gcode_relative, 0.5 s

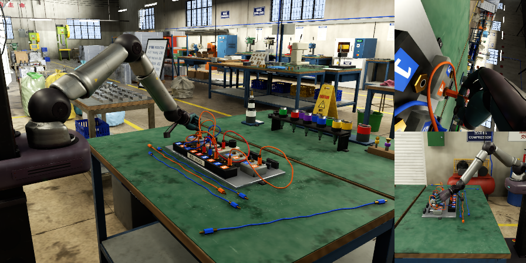R 754 230 82, 79 -25 -56, 31 95 1, 0, tips 18 39 106, 18 56 109, 7 45 63, -10 43 55, -22 42 50. Base. Camera -91 -1014 510, 53 80 -27, 84 -55 0

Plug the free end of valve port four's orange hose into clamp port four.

G91 G1 X1.3 Y4.7 Z11.0 A0.0 B0.0 C0.0 S10.8
M100 (thumb) -4.1 -36.6 22.5
M100 (index) -8.1 37.4 21.7
M100 (middle) 0.0 -1.0 7.1
M100 (ring) 0.4 -2.5 7.2
M100 (little) -0.2 -2.6 6.9
